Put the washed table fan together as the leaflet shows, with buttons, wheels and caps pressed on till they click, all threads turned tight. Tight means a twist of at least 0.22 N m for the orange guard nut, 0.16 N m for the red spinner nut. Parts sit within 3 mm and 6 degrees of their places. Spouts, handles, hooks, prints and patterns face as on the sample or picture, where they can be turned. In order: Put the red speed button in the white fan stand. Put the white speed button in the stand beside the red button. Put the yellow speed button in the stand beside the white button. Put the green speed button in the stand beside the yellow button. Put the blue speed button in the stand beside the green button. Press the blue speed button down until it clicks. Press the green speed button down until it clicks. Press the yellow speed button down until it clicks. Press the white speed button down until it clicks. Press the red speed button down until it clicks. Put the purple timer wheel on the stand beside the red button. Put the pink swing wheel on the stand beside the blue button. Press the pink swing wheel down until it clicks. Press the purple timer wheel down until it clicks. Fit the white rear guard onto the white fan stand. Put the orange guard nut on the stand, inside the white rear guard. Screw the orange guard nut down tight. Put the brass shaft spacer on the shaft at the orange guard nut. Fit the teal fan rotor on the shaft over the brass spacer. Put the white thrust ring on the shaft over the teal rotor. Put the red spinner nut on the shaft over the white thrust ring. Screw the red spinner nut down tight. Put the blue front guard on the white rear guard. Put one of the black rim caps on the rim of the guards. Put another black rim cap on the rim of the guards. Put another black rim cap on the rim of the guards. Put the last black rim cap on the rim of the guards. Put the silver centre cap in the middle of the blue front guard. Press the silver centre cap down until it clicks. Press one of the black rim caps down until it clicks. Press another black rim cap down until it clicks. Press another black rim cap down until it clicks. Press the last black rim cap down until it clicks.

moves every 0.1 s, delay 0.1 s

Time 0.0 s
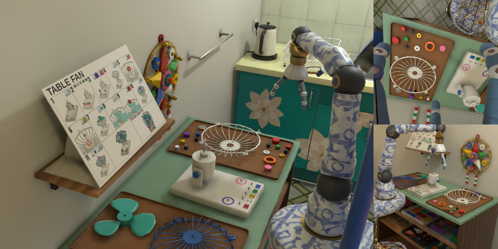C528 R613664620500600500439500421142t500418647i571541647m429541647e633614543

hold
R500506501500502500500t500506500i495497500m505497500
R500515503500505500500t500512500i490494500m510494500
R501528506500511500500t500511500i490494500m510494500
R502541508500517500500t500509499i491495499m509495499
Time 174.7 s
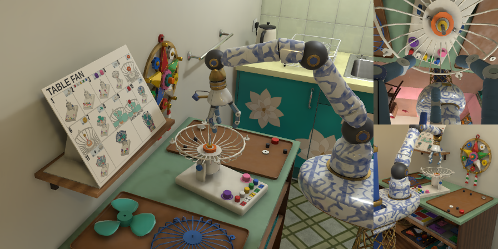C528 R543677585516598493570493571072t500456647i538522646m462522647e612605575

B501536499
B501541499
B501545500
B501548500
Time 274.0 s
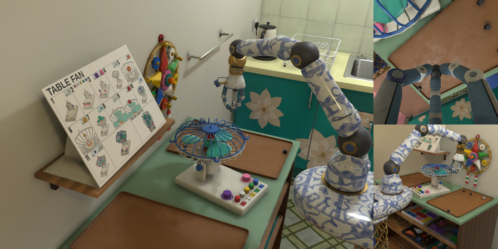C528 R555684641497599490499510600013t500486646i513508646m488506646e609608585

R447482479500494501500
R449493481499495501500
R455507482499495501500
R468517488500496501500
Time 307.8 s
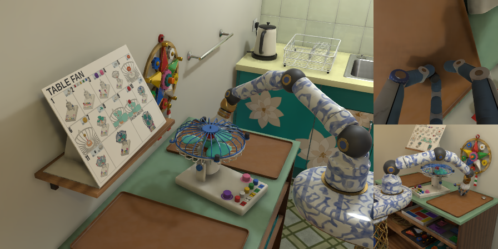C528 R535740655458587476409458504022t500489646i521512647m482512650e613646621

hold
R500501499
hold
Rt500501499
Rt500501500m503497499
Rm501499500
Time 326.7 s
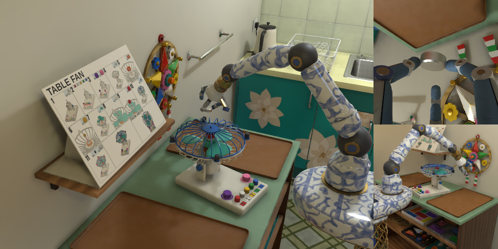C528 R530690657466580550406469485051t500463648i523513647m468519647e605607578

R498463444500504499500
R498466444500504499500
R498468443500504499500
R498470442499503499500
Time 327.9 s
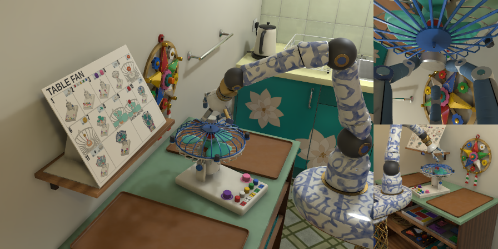C528 R531672594473580554405470496051t500463648i523513647m468519647e623593546

hold
hold
R499503500501500497500
R498507499502500493500
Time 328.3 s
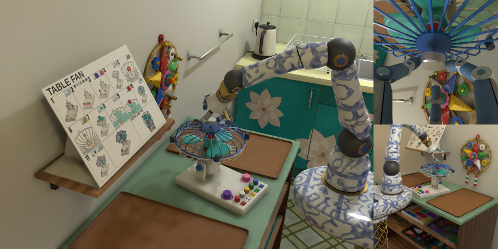C528 R531673595473580554405470496051t500463648i523513647m468519647e622593545

R498510498502500493500
R499510498501500495500
R500509499e493504494
R500508500
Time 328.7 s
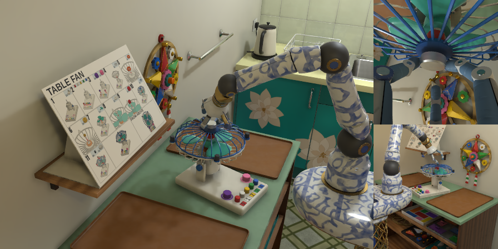C528 R530677594480581556402479496051t500463648i523513647m468519647e617595544

hold
hold
hold
R500500500
Rt500502500i500501500
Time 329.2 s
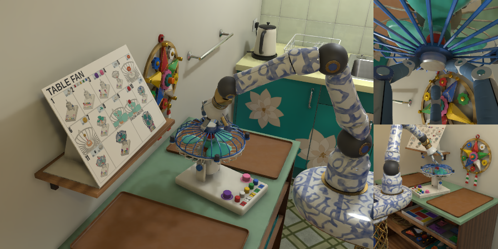C528 R530678594480581556402479496051t500463648i523513647m468519647e616596542

Rt500501500i500501500
Rt500499500i501500500
Rt500498500m499501500
Rt500497500i502500500m498501500
Rt500497500i503501500m497502500
Rt500495499i507503500m494503500
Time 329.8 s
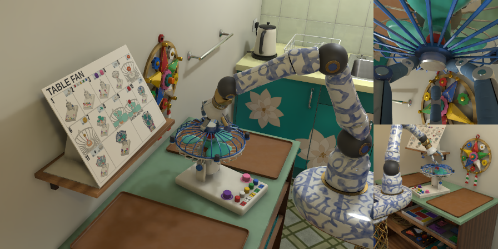C528 R530678594480581556402479496055t500461649i524514647m467520647e616596542

Ri511506500m494503500
Rt500498499m496502500
Rt500501499i509505500m499500500
Rm502499500
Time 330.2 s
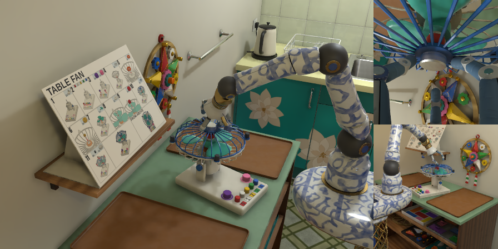C528 R530678594480581556402479496068t500457648i532519646m461522647e616596542

Ri505503500m503498500
hold
hold
R500495499
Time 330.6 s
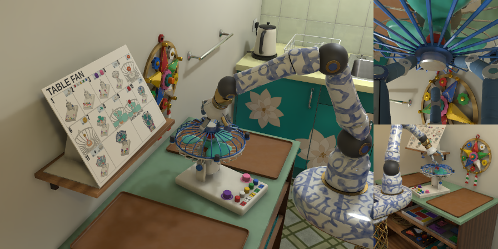C528 R530678594480581556402479496068t500459647i537521646m464521647e616596542

R501489497i501501501
R502487496i499500501
R502489496i498499500
R500494498
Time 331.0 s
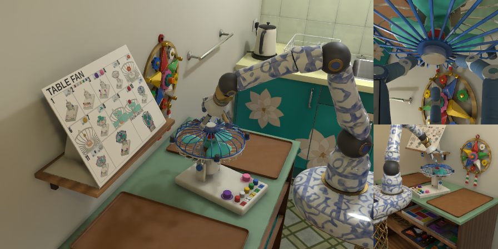C528 R531674593480581556402479496068t500459647i537522647m464521647e618595543

hold
hold
hold
Rt500510500i492495500m508495500
Rt500515503i491495503m509495503
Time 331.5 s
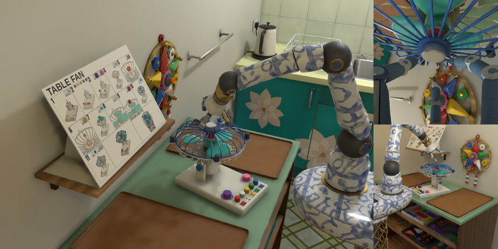C528 R531673592480581556402479496067t500459647i536521646m464521647e618595543

Rt500517502i491494503m510495503
Rt500519500i489494502m511494502
Rt500523496i486492499m514492499
Rt500518496i485491497m516491497
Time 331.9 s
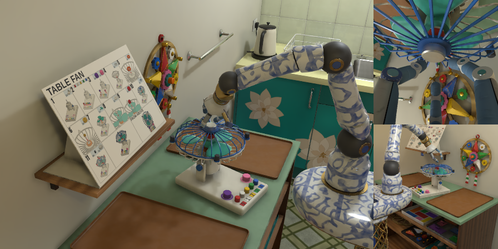C528 R531673592480581556402479496039t500478649i526515649m474515650e618595543

Ri484491496m516491495
Ri487492496m513493496
hold
Rm505497498
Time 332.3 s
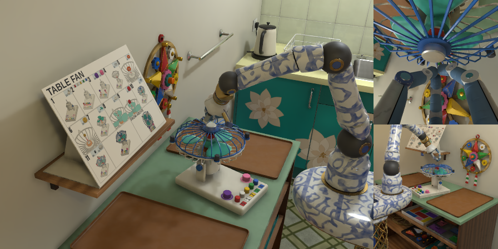C528 R531673592480581556402479496001t500495645i509505646m491505646e618595543

Rt500501499
hold
R502499500
R508495502497500499500
R516489505493500497500
R524479510486500495500
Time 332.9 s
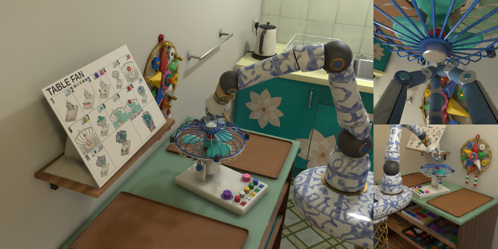C528 R532673592481582555402479496000t500494646i508504646m492504646e620594544

R524472513480500493500
R503475510475501492500
R479487502473500492500
R474511496475499492500
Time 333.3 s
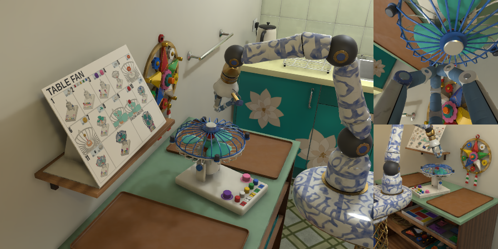C528 R540663596489594531401488501000t500494646i508504646m492504646e622593551

R485530494479499493500
R495531496487500496500
R499523498493501498500
R501512498
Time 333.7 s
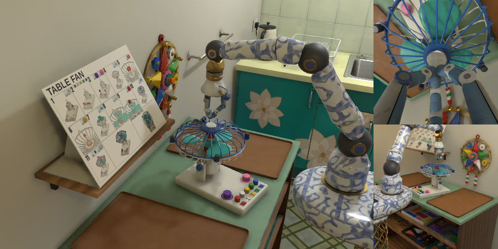C528 R533671593499600502400499502000t500494646i508504646m492504646e606601558

hold
R500500500
hold
hold
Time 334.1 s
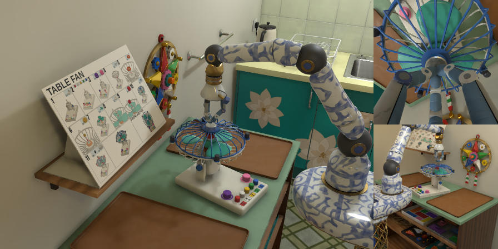C528 R533675593500600500400500502000t500494646i508504646m492504646e605602558

hold
R499507500
R499515500
R499517500
R500516500i495498497m505498497
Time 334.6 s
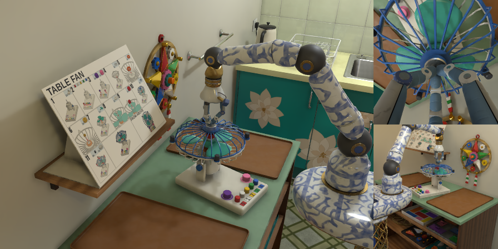C528 R532677593500600500400500502000t500494646i507503646m493504646e605602558

R500517500t500502499i492497496m507496496
Rt500503499i490496495m510495495
Rt500504499i487494494m513493494
Rt500505500i485493494m514492494
R499513500t500506500i486493495
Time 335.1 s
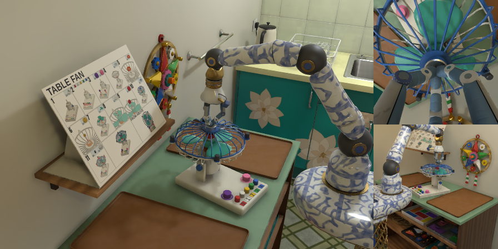C528 R533678593499600500400499502000t500495644i506504645m494504645e605602558

R499504500
R497492500499497499500t500501498i497498497m502498498
R488476499500487502500t500501498i498498497
R478464497500477504500m503498497
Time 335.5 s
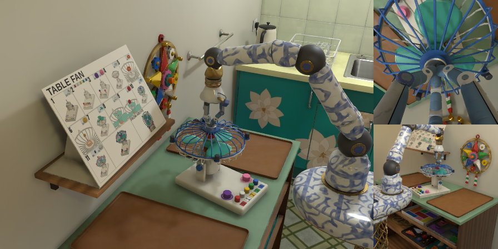C528 R532676593500600500400500501000t500494647i506504647m493504647e605603559

R468472497501471505500i497498498
R459487497501468506500
R458498497501467506500
R460505496502467506500
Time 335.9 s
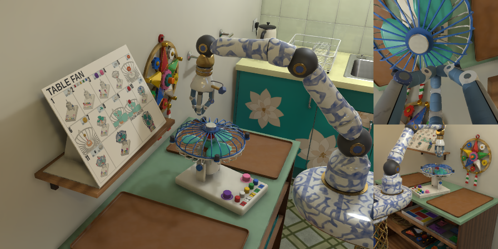C528 R519665591493600499408493462000t500493646i507504646m493504646e599607562

R461514496503467507500
R464521496504467507500
R469529497504468507500
R475535498504472506500
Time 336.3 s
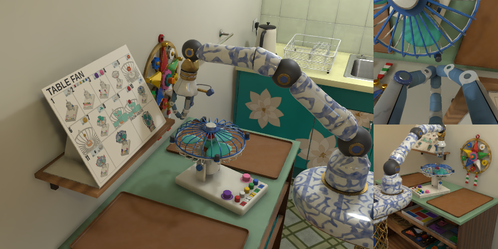C528 R503671589485599497437489423000t500493646i507504646m493504646e589618566

R485533499504481505500
R494526500502489503500e499500496
R499514500501495502500e500499496
Re501499499
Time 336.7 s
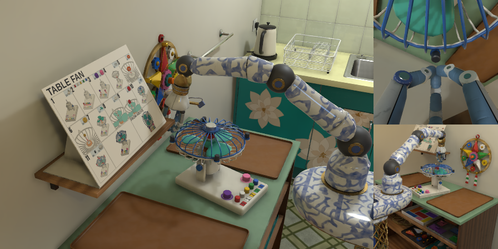C528 R495684588480598496464489407000t500493646i507504646m493504646e586622567

R500500500
hold
R500502500
R501508500
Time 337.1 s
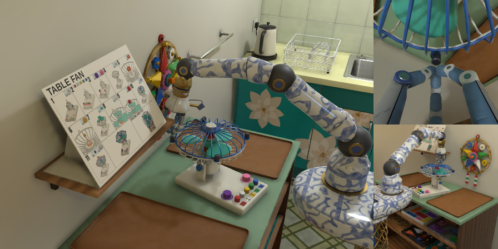C528 R495685588479598497465489407000t500493646i507504646m493504646e586622567

R501515500
R501517500
R501517500i496497498
R500517499t500503499i494495497
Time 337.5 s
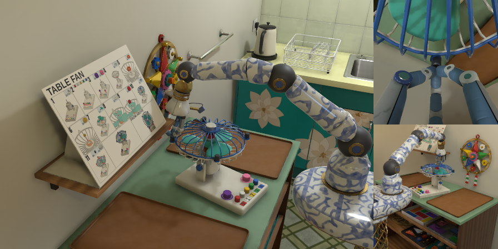C528 R495688588478598497465489407000t500494645i506505645m493505646e586622567

R499516499t500503499i493492497
Rt500503500i492489496
Ri491487496
Ri492485495
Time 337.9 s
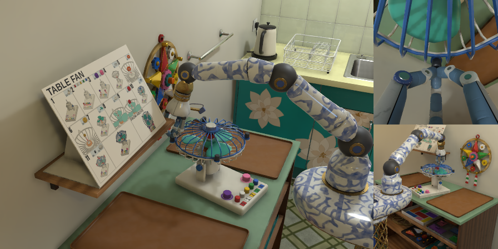C528 R496688588478597497465489407000t500495644i505505645m492505646e586621566

R499515500t500504500i491483494
R499506500
R500496502
R507482511500500498500t500501498i499499497
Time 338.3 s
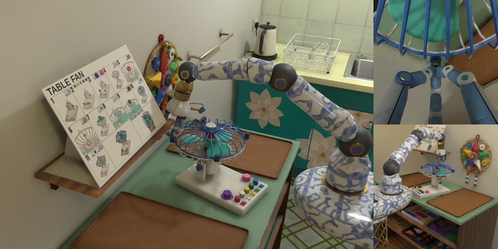C528 R496688588478598497465489407000t500494646i505504647m492505646e586621566

R517468522500500498500
R526469531500500497500
R531478538501500495500
R535486543501500493500
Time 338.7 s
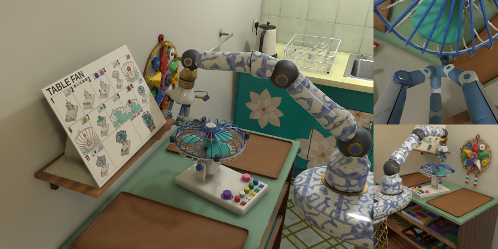C528 R502678596482598497465491407000t500493646i507504646m493504646e590619570

R536493544501500492500
R536500544501500492500
R535507543501500492500
R532515539501500493500
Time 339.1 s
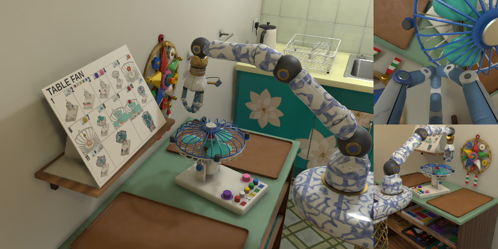C528 R516674615492600499464496407000t500493646i507504646m493504646e593618578

R526521532501500495500
R517522520500500497500
R508519509500500498500
R502512502
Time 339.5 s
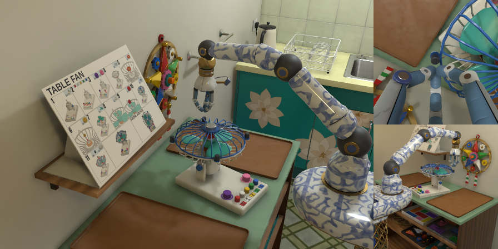C528 R527682629499600499464499407000t500493646i507504646m493504646e595619584

hold
hold
hold
R500507499
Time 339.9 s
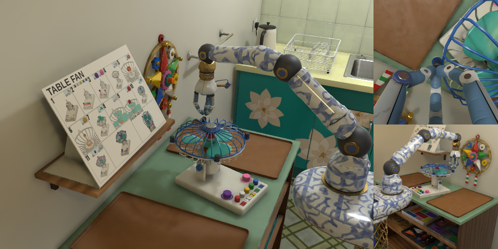C528 R528685630500600500464500407000t500493646i507504646m493504646e595619584

R500515498
R500517498
R500515499i496498499e496501496
R500516500i494497498m506498498e496502497
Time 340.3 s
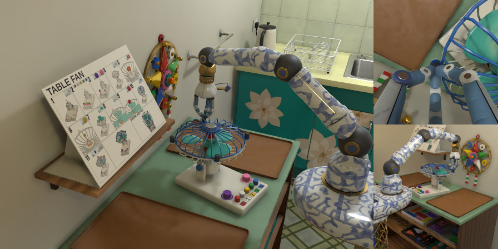C528 R528689629499600500464500407000t500492646i507503645m493503644e595619584

Ri491497498m509498498
R499514501i489497498m512498498
Ri487497497m514498498
R499513501i485497495m515499496
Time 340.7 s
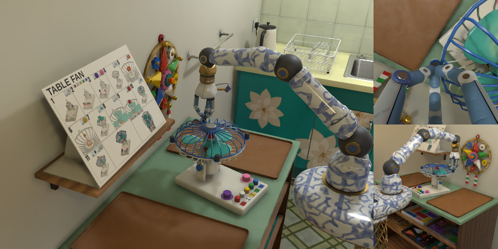C528 R528689629499600500465499407000t500491646i506502645m494502645e595619583

R499506501i483498493m517500494
R501495500
R509481493i498500498m502501498
R520468484
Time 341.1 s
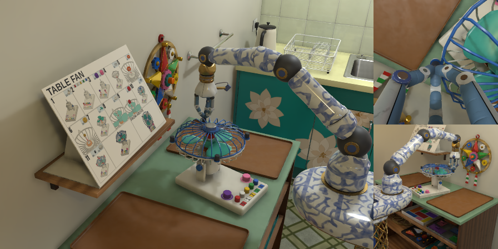C528 R528687629500600499464499407000t500491647i506503647m495503647e595619583

R532468475m502499497
R539476469
R542485465
R544492464i497499498
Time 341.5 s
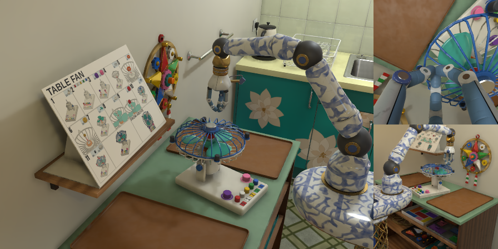C528 R543675618499600500464500407000t500492646i507503646m494504646e607604574

R544500464
R544506465
R539514468
R532520473
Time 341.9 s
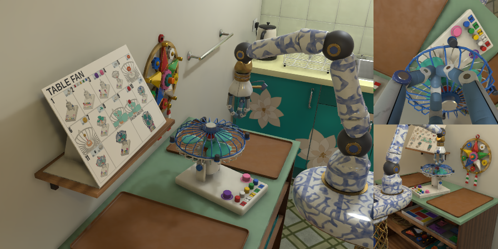C528 R562676604499600500464500407000t500492646i507504646m494504646e627592563

R520522483
R509519493
R503512498
hold
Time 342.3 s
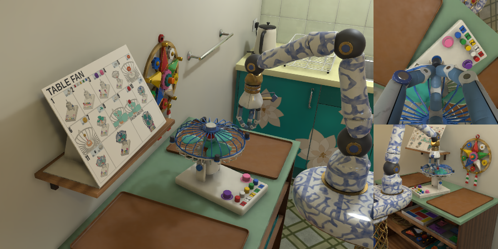C528 R569685598500600500464500407000t500492646i507504646m494504646e634590560

R500500500
hold
hold
hold
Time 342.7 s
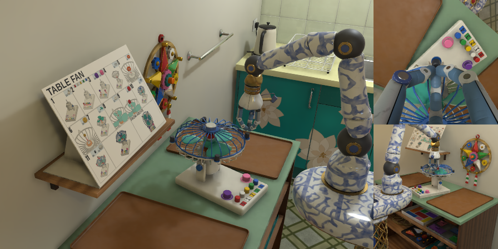C528 R569685598500600500464500407000t500492646i507504646m494504646e633590560

R500508500
R499516499
R499518499
R500516500i496498498m503498498
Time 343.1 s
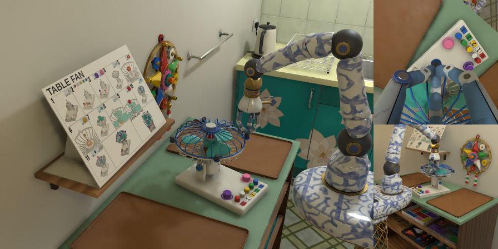C528 R569689597500600500464500407000t500492646i507503645m494503645e632590561

R500516500i494498498m504498498
Rt500505498i492498498m506498498
Rt500508497i490497498m508497498
Rt500512496i487497498m510496498
R500513501t500515494i487498498m512496497
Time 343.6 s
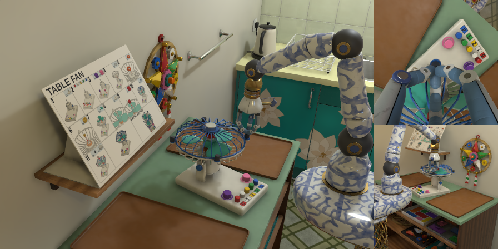C528 R569689597499600500464500407000t500492646i506503644m494503644e632590561

R500505501t500516493i486498497m514496496
R498495499
R491481490t500502497i498498496m502499497
R483469479i498497496
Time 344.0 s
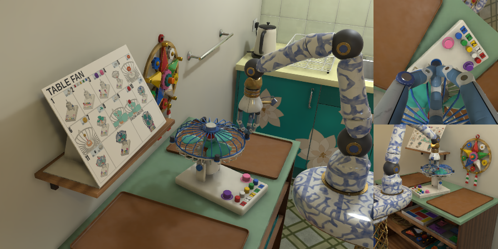C528 R569688597500600500464500407000t500495647i506505648m494505648e632590560

R475470469
R469478463t500503498m503498498
R465486458
R465493456
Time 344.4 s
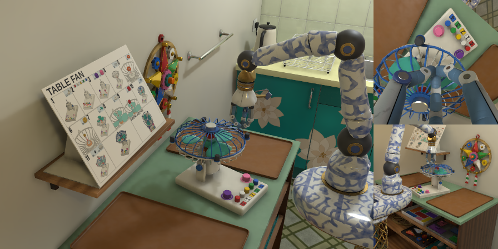C528 R559676585500600500464500407000t500492646i507504646m493504646e632590558

R465500456
R464507457
R467515461
R473520468
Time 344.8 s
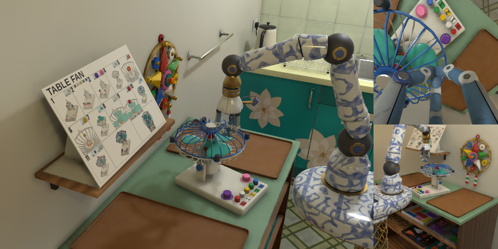C528 R545676566501600500464500407000t500492646i507504646m493504646e622593555

R484522480e483508493
R493520491
R499511498
hold
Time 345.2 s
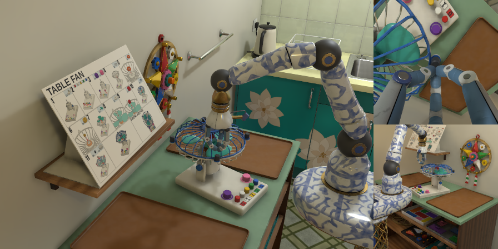C528 R537684556501600500464500407000t500492646i507504646m493504646e614597553

R500500501
R500500500
R500501500
R500506500
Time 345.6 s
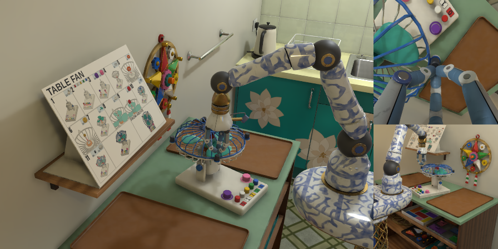C528 R537685556500600500464500407000t500492646i507504646m493504646e614597553

R500511501
R500513501
R500512501
R501513500i496498498
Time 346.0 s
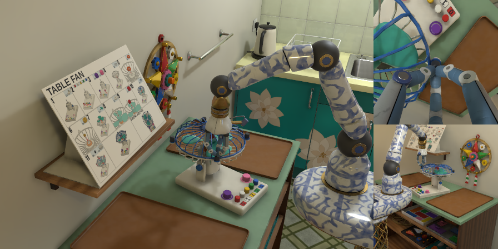C528 R537688556500600500464500407000t500492646i506503645m493504646e613597553

R501517500i494497498m506496497
Rt500506498i492495497m509495495
R500516500t500509497i490494497m512493494
Rt500512496i488493496m515491492
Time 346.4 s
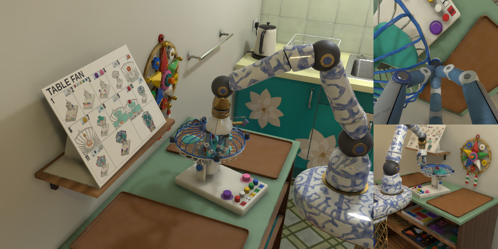C528 R537689556499600500464500407000t500492646i505503645m493504645e613597553

Rt500514494i488492495m516490491
R500515500t500510496i491494496m512492493
R500506500t500503498i497499498m504497497
R502494499500502499500t500498500i501501500m499500500
R510481496500512500500t500494499i505503500m496502500
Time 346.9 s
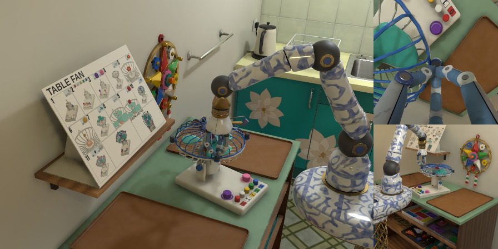C528 R537689556500600500464500407000t500493647i505503645m493504646e613597553

R519470492500523500500t500489499i509506500m491505500
R525472489499529500500t500485500i514508501m487507500
R526480488499528500500t500483500i516509501m484509500
R524486490500522499500t500483501i517509501m483509501
